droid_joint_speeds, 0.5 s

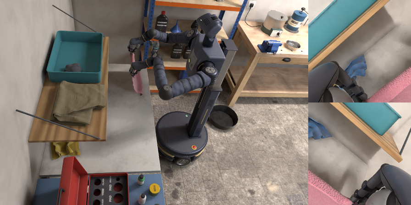R joints 38 46 -26 125 35 -85 38, 546 -229 1025, 25 3 -97, 96 9 25, 0, tips 14 38 126, 22 51 126, 4 53 126, -13 47 122, -27 49 110. L joints 85 29 -87 118 35 -88 84, 543 30 1025, 26 -1 -96, -96 7 -26, 0, tips 14 -37 125, 19 -52 126, 5 -50 125, -12 -46 122, -28 -49 109. Torso joints 694. Base. Camera 680 1384 2204, -16 -66 -73, -99 10 13

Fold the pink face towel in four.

[-0.01, -0.10, -0.08, -0.25, -0.11, 0.20, -0.09, 1.00, 0.000, 0.000, 0.000, 0.000, 0.000, 0.000, 0.000, 0.000, 0.000, 0.000, 0.000, 0.000, 0.000, 0.000, 0.000, -0.10, -0.02, -0.04, -0.24, -0.11, 0.21, -0.08, 1.00, 0.000, 0.000, 0.000, 0.000, 0.000, 0.000, 0.000, 0.000, 0.000, 0.000, 0.000, 0.000, 0.000, 0.000, 0.000, 0.000, 0.000, 0.000, 0.000]
